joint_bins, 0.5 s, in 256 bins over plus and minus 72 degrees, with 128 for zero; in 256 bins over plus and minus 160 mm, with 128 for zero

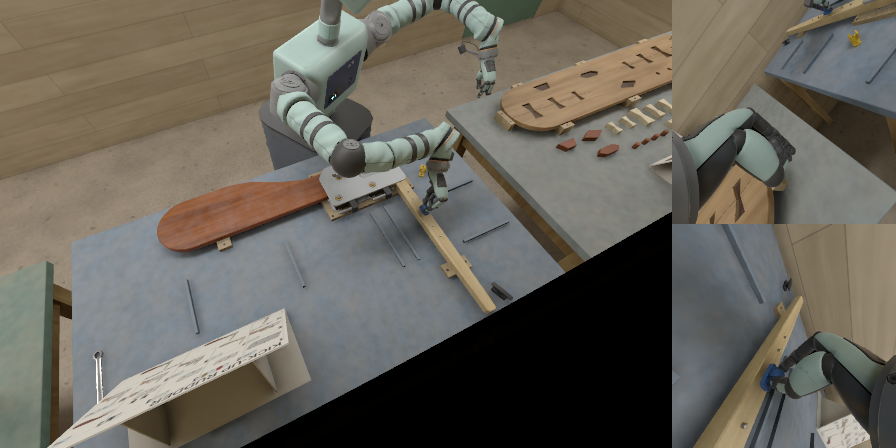R joints 97 45 -83 91 111 -139 143, 569 -199 62, -22 -37 -90, 82 -57 4, 0, tips 13 30 104, 14 45 105, 6 38 52. L joints 57 93 -40 112 117 -63 13, 502 310 113, 0 0 -100, -78 63 0, 0, tips 17 -37 68, 14 -40 105, 5 -36 62. Torso joints 191. Base. Camera 680 -773 845, -32 41 -85, 81 59 -3

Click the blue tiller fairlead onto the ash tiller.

129 127 128 127 128 128 128 0 128 128 128 128 128 128 128 128 128 127 129 128 128 128 129 127 2 128 128 128 128 128 128 128 128 128 128 128 128 128
